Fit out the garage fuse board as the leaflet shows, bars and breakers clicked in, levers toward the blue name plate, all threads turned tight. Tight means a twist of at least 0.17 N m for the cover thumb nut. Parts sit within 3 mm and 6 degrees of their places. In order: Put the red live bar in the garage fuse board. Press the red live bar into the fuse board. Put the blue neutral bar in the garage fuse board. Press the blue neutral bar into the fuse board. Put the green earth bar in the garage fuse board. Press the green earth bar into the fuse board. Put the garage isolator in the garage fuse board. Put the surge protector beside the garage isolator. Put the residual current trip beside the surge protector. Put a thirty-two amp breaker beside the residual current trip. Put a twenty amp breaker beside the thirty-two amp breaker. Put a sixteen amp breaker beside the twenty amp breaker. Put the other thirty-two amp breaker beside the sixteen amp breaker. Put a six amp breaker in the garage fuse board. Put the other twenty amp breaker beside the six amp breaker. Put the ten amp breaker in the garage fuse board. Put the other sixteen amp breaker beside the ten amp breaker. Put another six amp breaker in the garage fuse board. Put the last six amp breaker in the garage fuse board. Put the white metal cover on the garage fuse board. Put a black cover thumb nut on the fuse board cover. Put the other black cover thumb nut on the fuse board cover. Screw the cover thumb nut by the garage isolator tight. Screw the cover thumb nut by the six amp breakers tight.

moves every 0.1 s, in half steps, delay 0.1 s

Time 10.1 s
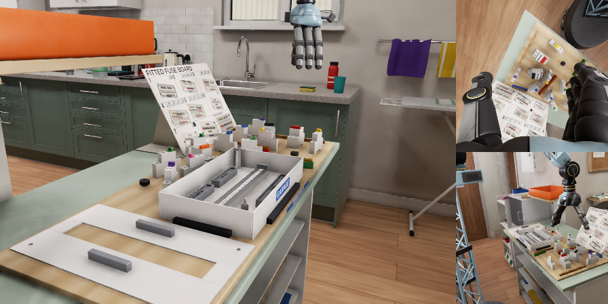C517 R561515567500600500507500400152t500408676i530590678m500590678r470590678e622361517

hold
Rt500498499i500503499m500503499r500503499
Rt500490494i500510495m500510495r500510495
Rt500481487i500520488m500520488r500520488
Rt500475482i500521487m500521487r500521487
Rt500480485i500519487m500519487r500519487
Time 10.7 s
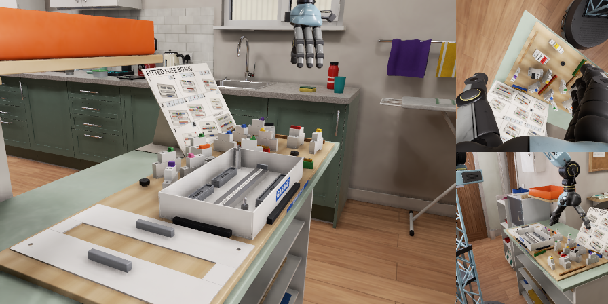C517 R561515567500600500507500400152t500392666i530608669m500608669r470608669e622361517

hold
Rt500495495
Ri500502498m500502498r500502498
Rt500502501i500500499m500500499r500500499
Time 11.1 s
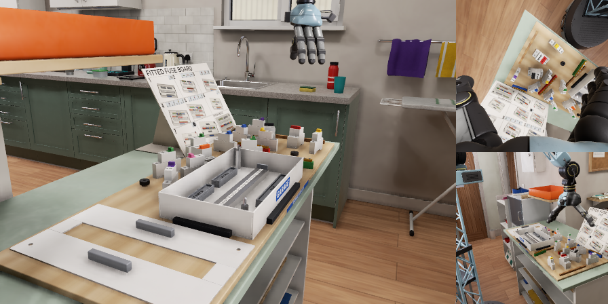C517 R561515567500600500507500400152t500381657i530618661m500618661r470618661e622361517

R499502498500502500500t500507507i500496502m500496502r500496502
R495504496500508500500t500511509i500492504m500492504r500492504
R489510493502516499500t500513510i500490506m500490506r500490506
R481518488503524498500t500508506i500489508m500489508r500489508
R472528482504536500500t500505504i500494505m500494505r500494505
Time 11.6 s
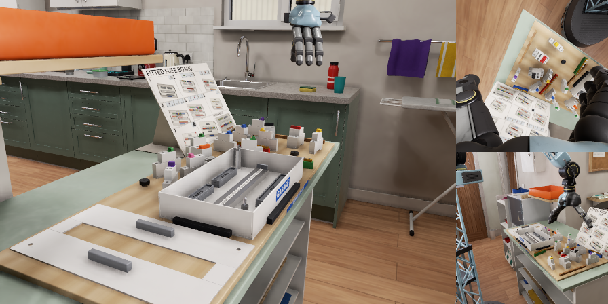C517 R560517567500600500500500400152t500392666i530609665m500609665r470609665e618361517

R465534477506548499500t500504503i500495504m500495504r500495504
R460542473507558500500t500502501i500498501m500498501r500498501
R452550469509568499500t500508505i500495503m500495503r500495503
R448556466510574501500t500502501i500497502m500497502r500497502
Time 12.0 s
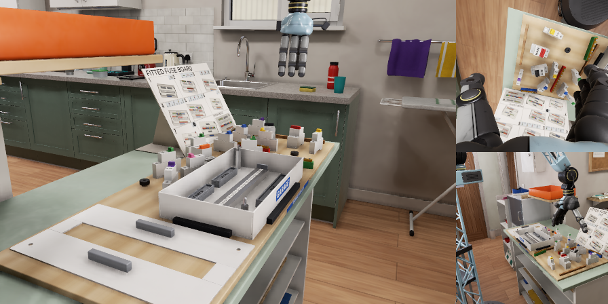C517 R553525562501600504465504406152t500396669i530604670m500604670r470604670e601362515

R447556465510576501500t500504502i500497501m500497501r500497501
R450556465511574503500t500498499i500499500m500499500r500499500
R450556465512574504500t500498499
R447556465512574504500i500501500m500501500r500501500
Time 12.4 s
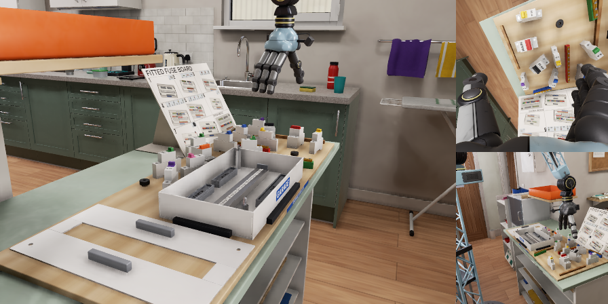C517 R543536556504600509422509438152t500398670i530600672m500600672r470600672e576366509

R446558463512576504500
R448560462513576506500
R449560464516576507500
R450556465514572508500
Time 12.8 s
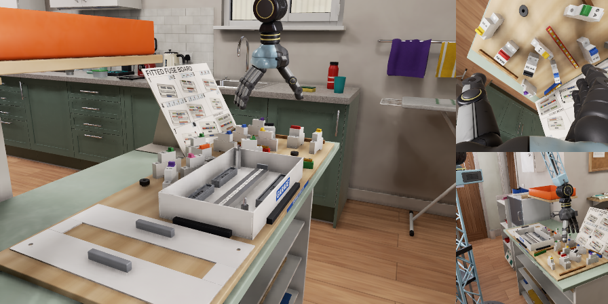C517 R533548549506599515401508487152t500397670i530601672m500601672r470601672e550375497

R453552466514566508500
R458546470513558509500
R461542472511552507500
R466540476509544506500
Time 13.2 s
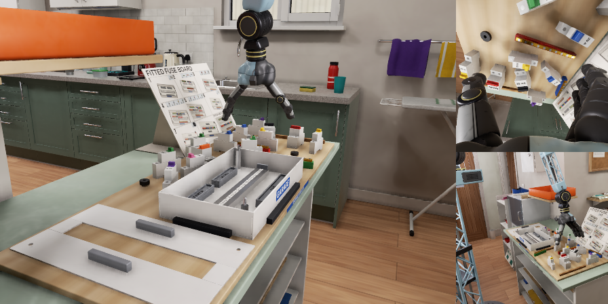C517 R524558543509598520406502533152t500397670i530601672m500601672r470601672e533385485

R472538482509538506500
R479538485508528505500
R485538488505520504500
R489534493504512502500
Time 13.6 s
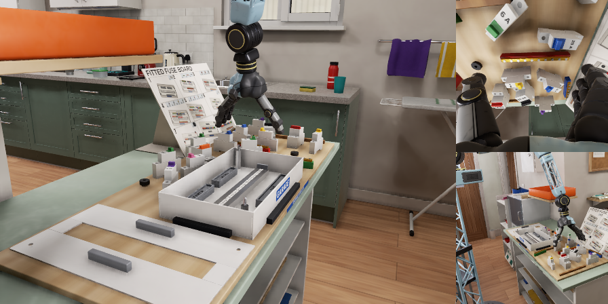C517 R518566539510597523417496555152t500397670i530601672m500601672r470601672e526394478

R496528498
R497518499
hold
hold
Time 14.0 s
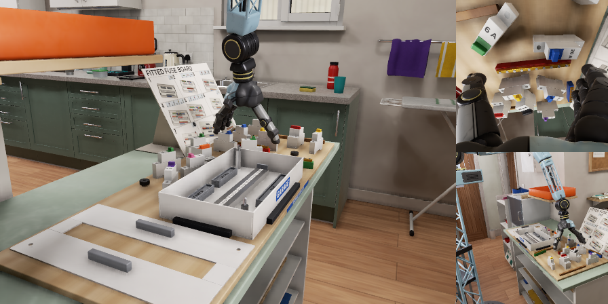C517 R517571539511597523419495559152t500397670i530601672m500601672r470601672e524398477

hold
hold
hold
R501508502
R502518503
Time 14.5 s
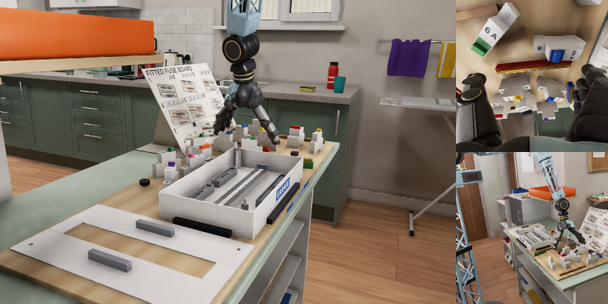C517 R517571539511597523419495558152t500397670i530601672m500601672r470601672e524399477

R500530504
R500532507501498502500
R500528504
R500518504
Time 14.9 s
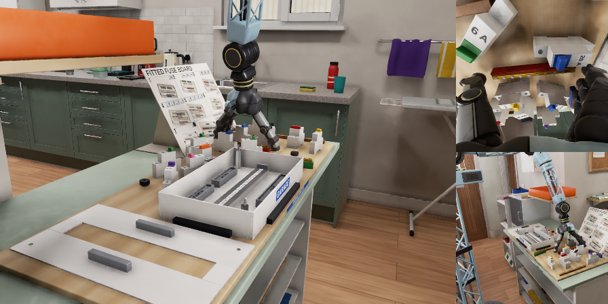C517 R518577540510597524418494558152t500397670i530601672m500601672r470601672e525404479

hold
hold
hold
hold
Rt500499500i500493505
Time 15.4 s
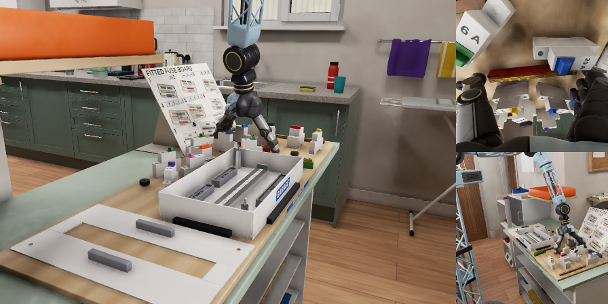C517 R518578540510597524418494558152t500397670i530601672m500601672r470601672e525405479

Rt500510506i500488506
hold
Ri500493503
Rt500507503i500492503
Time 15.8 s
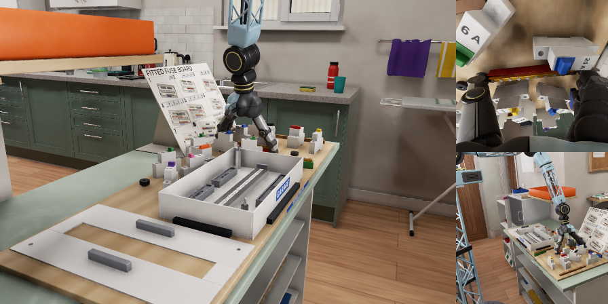C517 R518578540510597524418494558152t500404674i530592677m500601672r470601672e525405479

Rt500509504i500488505
Rt500508504i500485506
Ri500484506
Ri500482506
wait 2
R502492499
R502476499
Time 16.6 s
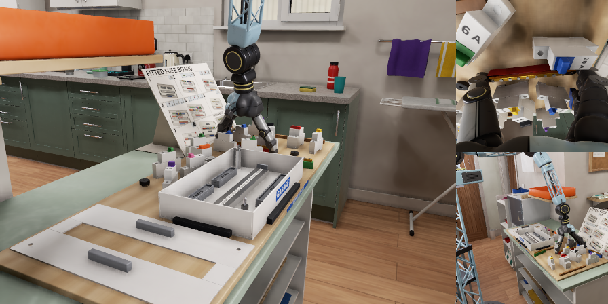C517 R518578540510597524418494558152t500403674i530591678m500601672r470601672e525405479

R501450497
R500428496500498500500
R500412488500494500500
R502406477499490498500
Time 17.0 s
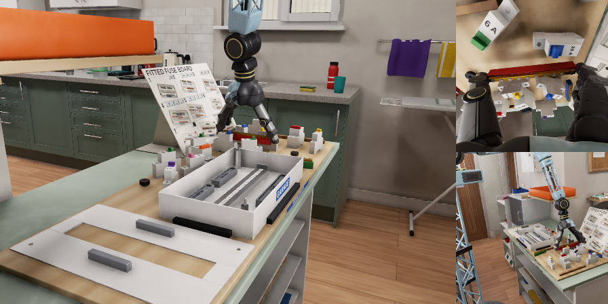C517 R518565539509597524417494556152t500403674i530591678m500601672r470601672e525392477

R503410463496482498500
R506422449493474497500
R509446431493464497500
R510470414492456498500
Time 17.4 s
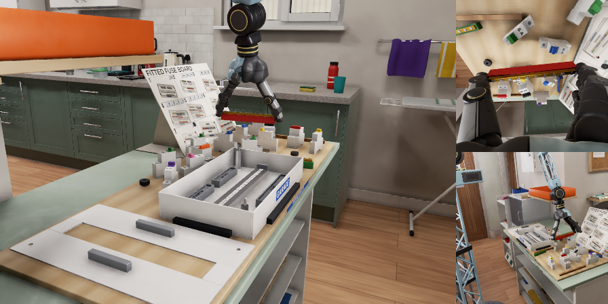C517 R519550530506597523409496541152t500403674i530591678m500601672r470601672e527374474

R510498395492448498500
R512514387493442500500
R513526381494438501500
R512528379496438500500
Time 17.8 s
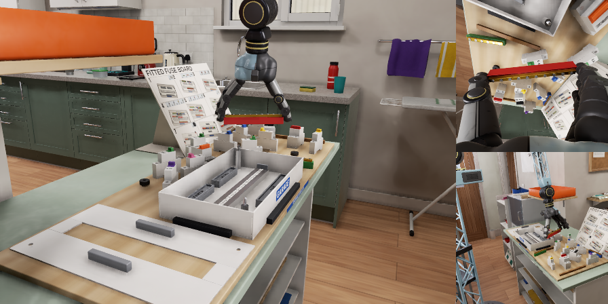C517 R521551508497598520400497502152t500403674i530591678m500601672r470601672e525370468

R514528378496440500500
R514526378498440501500
R513526381499440503500
R513526381499440503500
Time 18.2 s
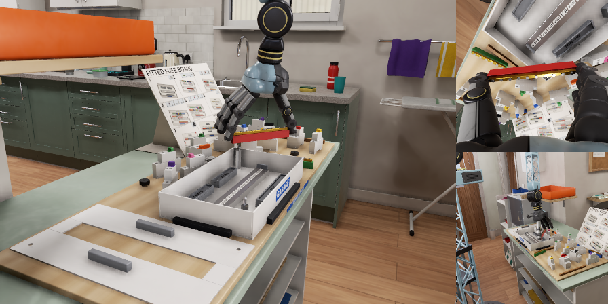C517 R523556483489598515408496461152t500403674i530591678m500601672r470601672e514375453

R512524391502444503500
R513522400502450503500
R512522413502456503500
R510522425504460502500
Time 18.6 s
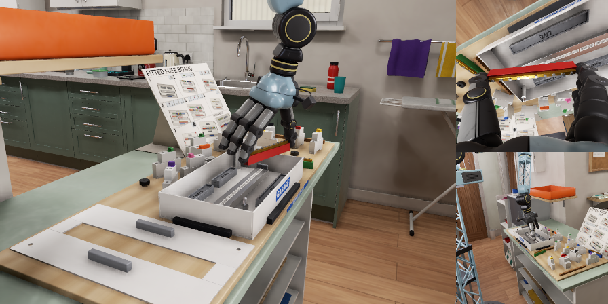C517 R525561463482598511428495430152t500403674i530591678m500601672r470601672e504385432

R507526436505466504500
R507528446504474502500
R506532464501482502500
R502534480501490502500
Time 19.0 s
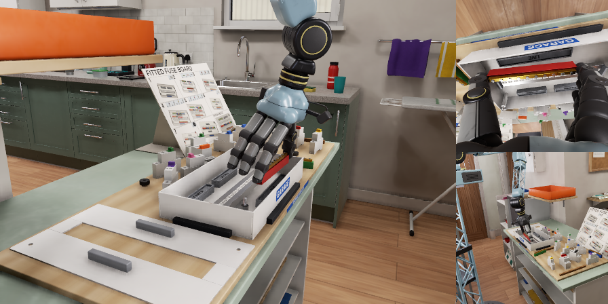C517 R526567452478597509444495418152t500403674i530591678m500601672r470601672e500395418

R502530492
R501522497500498500500
R499510498
hold
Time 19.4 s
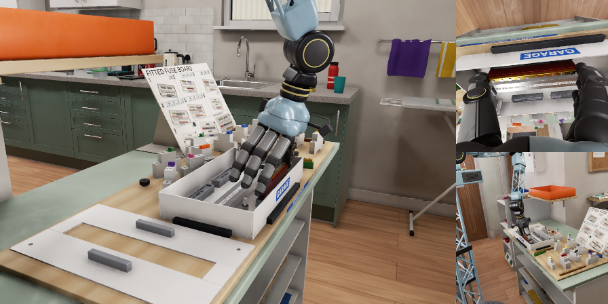C517 R526571451478597509446495416152t500403674i530591678m500601672r470601672e499400416

hold
hold
hold
hold
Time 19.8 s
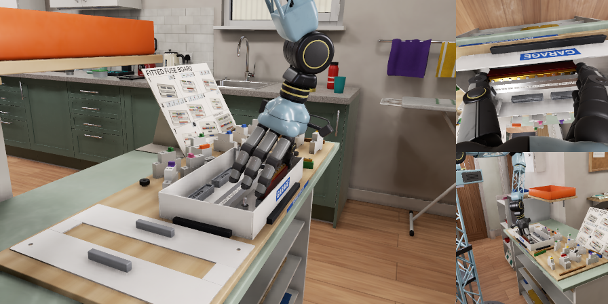C517 R526571451478597509446495416152t500403674i530591678m500601672r470601672e499400416

hold
R501504502
R501508502498500501500
R501510502
R501508502
hold
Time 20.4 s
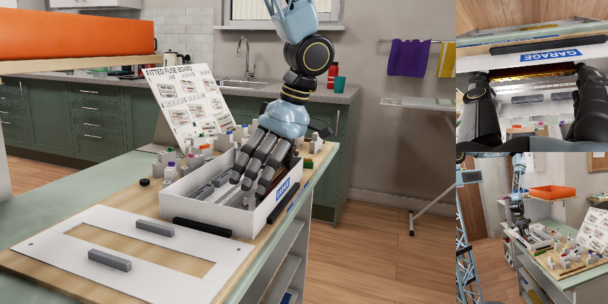C517 R526573451477597508446494416152t500403674i530591678m500601672r470601672e499402417

hold
hold
hold
hold
Rt500504502i500499500
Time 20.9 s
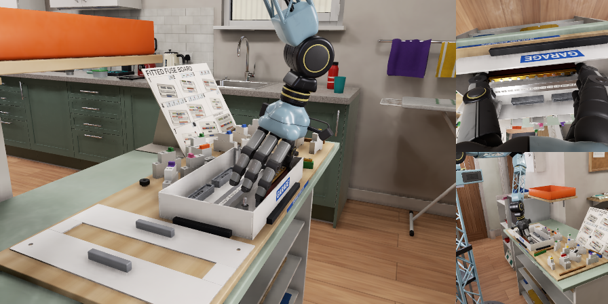C517 R526573451477597508446494416152t500403674i530591677m500601672r470601672e499402417

Rt500501500i500500501
R500500500t500499499i500500501m500501499r500501499
Ri500499500
Rt500498500i500499500m500502499r500502499
Rt500498499i500501499m500502498r500502498
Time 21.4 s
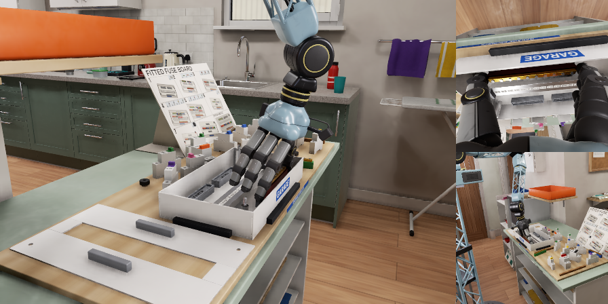C517 R526573451477597508446494416152t500401673i530592677m500602671r470602671e499402417

Rt500498498i500503498m500503498r500503498
Rm500501499r500501499
Rm500500501r500500501
Rt500497499i500504498m500498502r500498502
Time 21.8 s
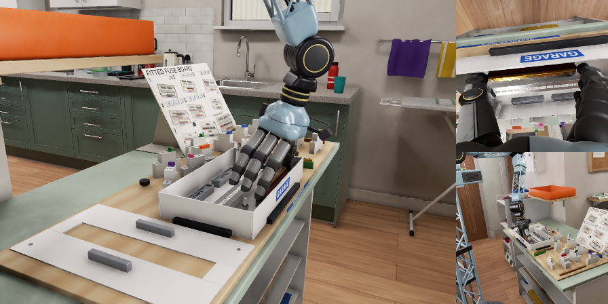C517 R526573451477597508446494416152t500400671i530595675m500604670r470604670e499402417

Rt500498499i500505497
Rm500497502r500497502
Rm500497502r500497502
hold
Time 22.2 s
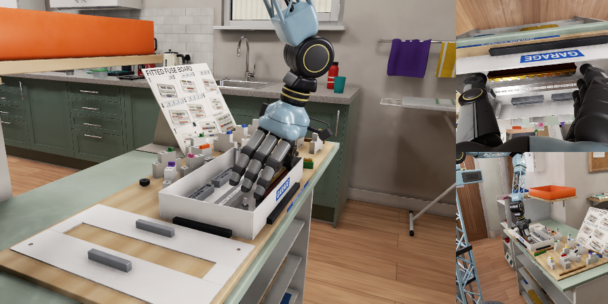C517 R526573451477597508446494416152t500398670i530600673m500600672r470600672e499402417

hold
R500486500t500504502i500496502m500496502r500496502
R500472500t500508505i500493504m500493504r500493504
R500464500t500511505i500490505m500490505r500490505
R502470499t500511504i500490504m500489504r500489504
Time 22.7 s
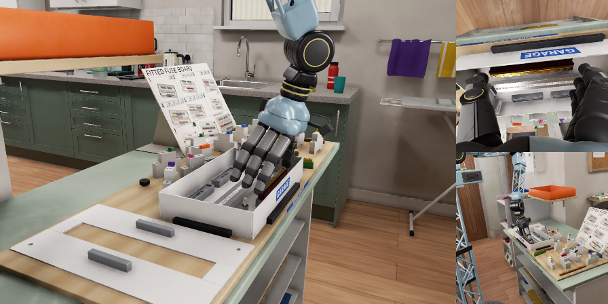C517 R527569451477597508446494416152t500404674i530594676m500594676r470594676e499398417

R500478500t500510502i500490502m500489502r500489502
R500490500501502502500t500504501i500491501m500490501r500490501
R501496502t500499500i500491500m500491500r500491500
Rt500501500i500490500m500491500r500491500
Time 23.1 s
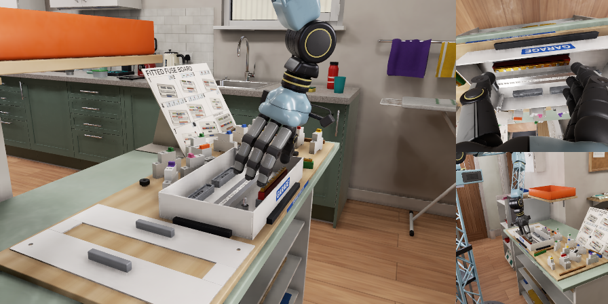C517 R527566451476597509445494417145t500412676i530581678m500580679r470580679e499395416

R501500502500502500500t500505500i500490500m500490500r500490500
R500500500t500509500i500490500m500490500r500490500
R500500500500502500500t500510500i500496500m500496500r500496500
R500500500500502500500t500511500i500496500m500496500r500496500
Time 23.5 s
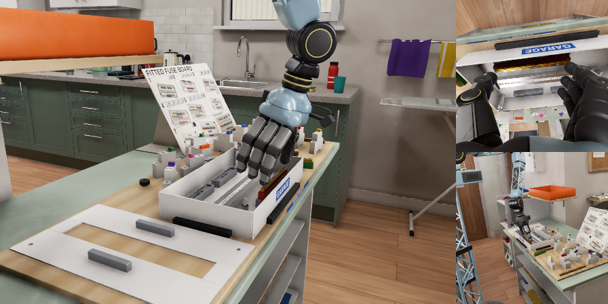C517 R527566451476597509444494417126t500420677i530569678m500569678r470569678e499395417

Rt500510499i500496500m500497500r500497500
R500500500500502500500t500508500i500501500m500501500r500501500
Ri500496500m500496500r500496500
R500500500501502502500t500498500i500499500m500499500r500499500
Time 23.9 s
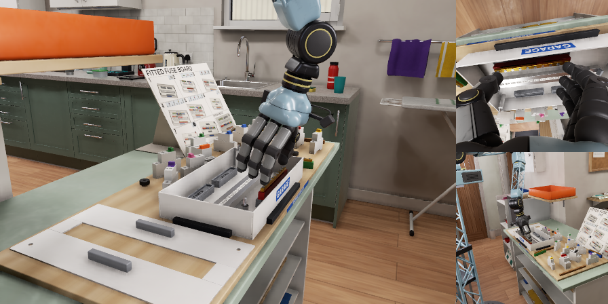C517 R527566451477597510443494418114t500430677i530568678m500567678r470567678e499395417

R501500502t500501500i500498500m500498500
R503500501500502500500t500504500i500498500m500499500r500499500
R501500502500502500500t500516500i500492500m500493500r500493500
Rt500502500i500500499m500500499r500500499
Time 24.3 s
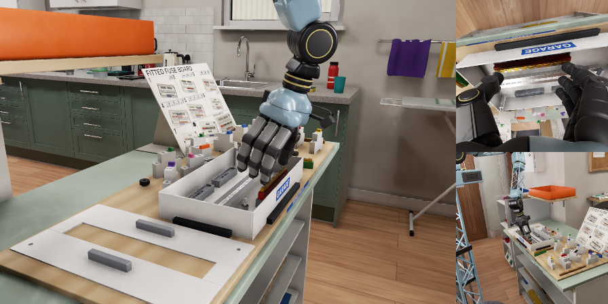C517 R527566451476597510442494419107t500434677i530563678m500564678r470564678e499395417

R500500500501502502500t500498499i500502500m500502500r500502500
Rt500495499i500504500
hold
hold
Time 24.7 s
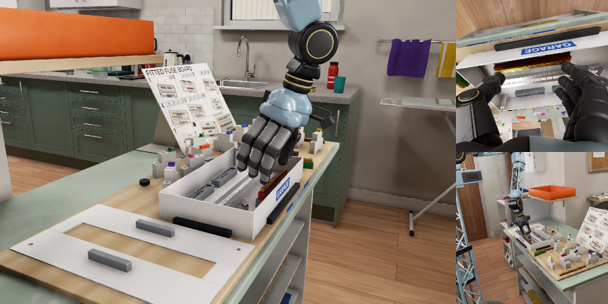C517 R527566451476596511441494419110t500433676i530565678m500566678r470566678e499396416

R501508502
R501516502
R500522500
R497524499
R496530500500502500500
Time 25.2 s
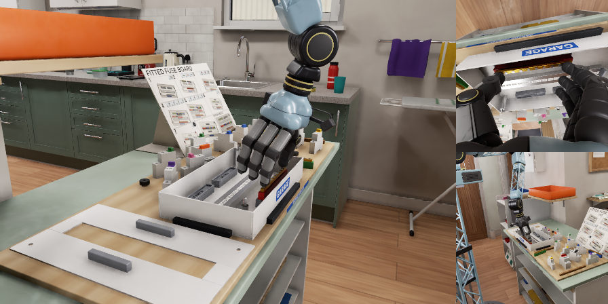C517 R527568452476596511441494419110t500433676i530566677m500566678r470566678e499397417

R496534500
R496534500
Rt500499501i500498502
Ri500498503
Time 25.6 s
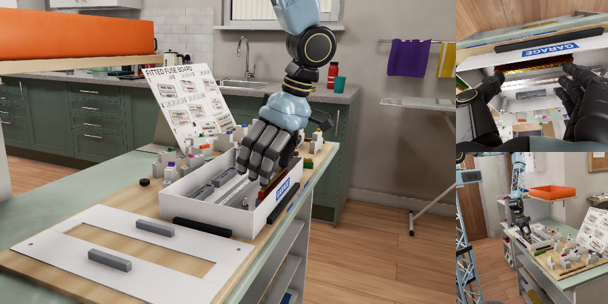C517 R527568452477597510441495420110t500433675i530567676m500566678r470566678e499397418

hold
Ri500497504
R497526499t500500502
R499512498i500497503
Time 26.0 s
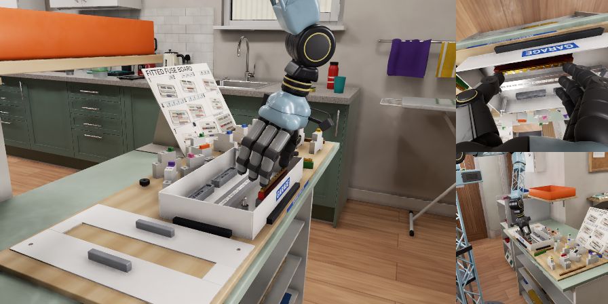C517 R527568452477597510441494420110t500432675i530567677m500566678r470566678e500396418

R501498497
R501486497502500503500i500497502
R500474500t500503500i500501500m500499500r500499500
R501466502t500508500i500500499m500496500r500496500
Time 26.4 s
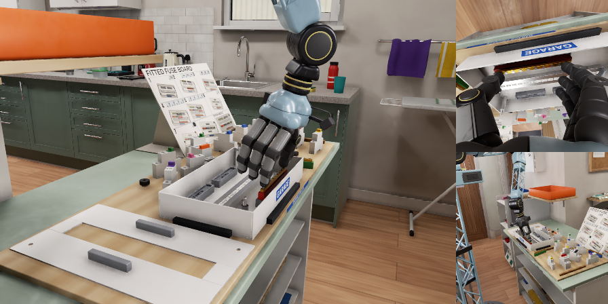C517 R527566451476597510441494420111t500432677i530564680m500566678r470566678e500394417

R497458511501500502500t500514500i500497499m500493501r500493501
R495446526t500498499i500503498m500501500r500501500
R489442554499498503500t500495499i500503499m500503500r500503500
R486456584500498504500t500492499i500502499
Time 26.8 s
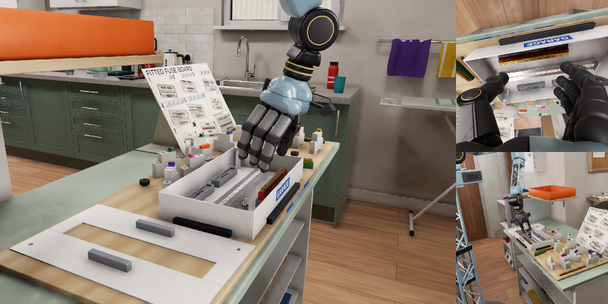C517 R526557455475596511441494420101t500438677i530565679m500563679r470563679e502384421

R482478610500496504500
R476494624500496504500
R475504629501496506500
R477506630501498506500
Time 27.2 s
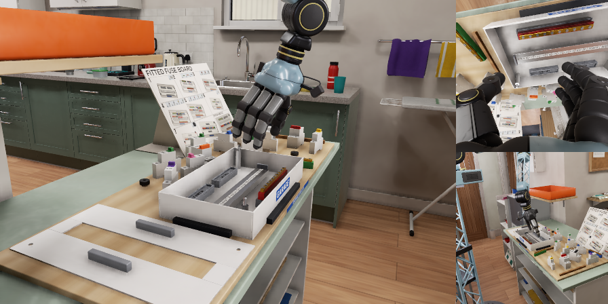C517 R522552477472595510443492418109t500433676i530566678m500565679r470565679e507380440

R477508630501498506500
R476506631501496506500
R476508631501496506500
R474506629501496506500
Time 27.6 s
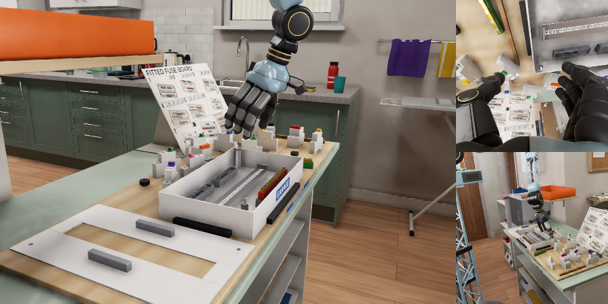C517 R517554502468594510446491416109t500433676i530566678m500565679r470565679e516382460

R476506628501498506500
R476506628501498506500
R477506630501498506500
R477506630503496505500
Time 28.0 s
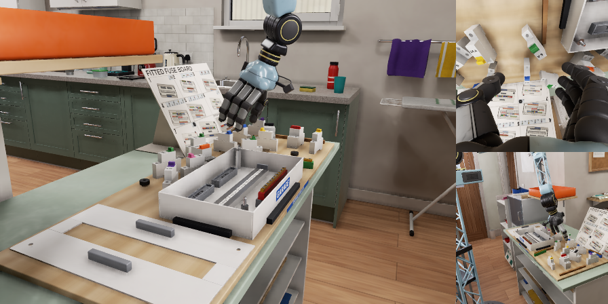C517 R512556528464593510448489415109t500433676i530566678m500565679r470565679e526386477

R474506629504496507500
R473506627503496508500
R475508626503498508500
R478510627503498505500
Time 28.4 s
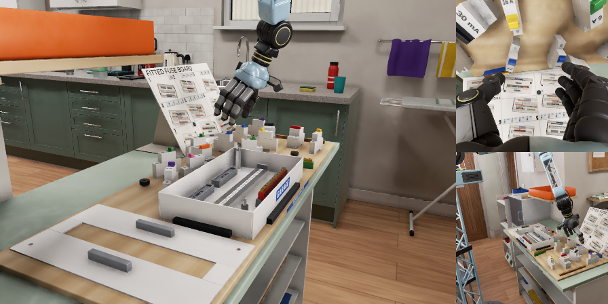C517 R507557554460591510451488414109t500433676i530566678m500565679r470565679e534396488

R479518617503498505500
R479528603504498507500
R484540576
R490548549503500505500
